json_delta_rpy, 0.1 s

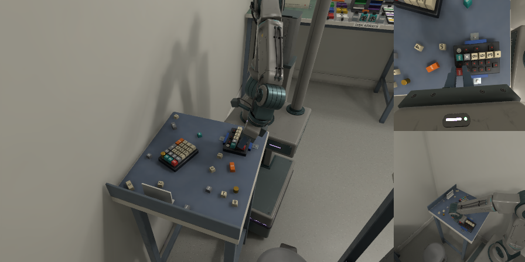R 412 58 903, 5 -31 -95, -99 -14 0, 14. Base. Camera 1063 278 1563, -63 -40 -66, -50 87 -4

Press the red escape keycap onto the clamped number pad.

{"arm": {"grip": 0.00}}
